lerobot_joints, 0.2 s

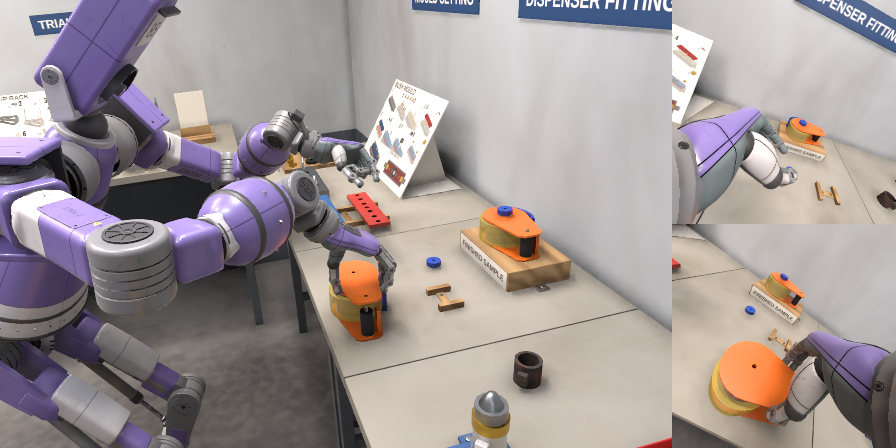R joints 116 44 -91 105 56 -62 55, 583 -106 887, 0 1 -100, 97 26 0, 67, tips 15 7 124, 21 91 125, 4 88 125, -12 84 122. L joints 69 43 -27 120 30 -70 99, 607 145 995, 47 -67 -57, -82 -57 0, 14, tips 16 -26 125, 16 -68 126, 7 -43 74, -10 -40 66. Torso joints 360. Camera 606 -928 1390, -6 91 -42, 100 3 -8
{"right_j1.pos": 116.4, "right_j2.pos": 43.8, "right_j3.pos": -91.0, "right_j4.pos": 105.1, "right_j5.pos": 56.1, "right_j6.pos": -62.4, "right_j7.pos": 54.9, "right_grip.pos": 70, "right_thumb_x.pos": 14.7, "right_thumb_y.pos": 7.3, "right_thumb_z.pos": 124.3, "right_index_x.pos": 20.9, "right_index_y.pos": 90.6, "right_index_z.pos": 125.1, "right_middle_x.pos": 3.9, "right_middle_y.pos": 87.6, "right_middle_z.pos": 124.9, "right_ring_x.pos": -12.4, "right_ring_y.pos": 83.9, "right_ring_z.pos": 121.5, "left_j1.pos": 68.6, "left_j2.pos": 42.6, "left_j3.pos": -27.3, "left_j4.pos": 120.4, "left_j5.pos": 30.1, "left_j6.pos": -69.8, "left_j7.pos": 99.4, "left_grip.pos": 15, "left_thumb_x.pos": 15.5, "left_thumb_y.pos": -26.1, "left_thumb_z.pos": 124.6, "left_index_x.pos": 15.7, "left_index_y.pos": -68.0, "left_index_z.pos": 125.9, "left_middle_x.pos": 6.5, "left_middle_y.pos": -43.1, "left_middle_z.pos": 74.2, "left_ring_x.pos": -9.9, "left_ring_y.pos": -40.1, "left_ring_z.pos": 65.9, "t1.pos": 359.6}

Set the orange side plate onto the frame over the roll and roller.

{"right_j1.pos": 116.0, "right_j2.pos": 43.7, "right_j3.pos": -91.1, "right_j4.pos": 105.0, "right_j5.pos": 55.6, "right_j6.pos": -62.1, "right_j7.pos": 55.1, "right_grip.pos": 54, "right_thumb_x.pos": 14.6, "right_thumb_y.pos": 29.4, "right_thumb_z.pos": 122.2, "right_index_x.pos": 20.9, "right_index_y.pos": 76.5, "right_index_z.pos": 125.1, "right_middle_x.pos": 4.1, "right_middle_y.pos": 81.0, "right_middle_z.pos": 124.2, "right_ring_x.pos": -12.3, "right_ring_y.pos": 80.5, "right_ring_z.pos": 121.4, "left_j1.pos": 68.6, "left_j2.pos": 42.6, "left_j3.pos": -27.3, "left_j4.pos": 120.4, "left_j5.pos": 30.1, "left_j6.pos": -69.8, "left_j7.pos": 99.4, "left_grip.pos": 15, "left_thumb_x.pos": 15.6, "left_thumb_y.pos": -26.2, "left_thumb_z.pos": 124.6, "left_index_x.pos": 15.6, "left_index_y.pos": -67.8, "left_index_z.pos": 125.9, "left_middle_x.pos": 6.5, "left_middle_y.pos": -43.2, "left_middle_z.pos": 74.4, "left_ring_x.pos": -9.9, "left_ring_y.pos": -40.1, "left_ring_z.pos": 66.0, "t1.pos": 359.6}
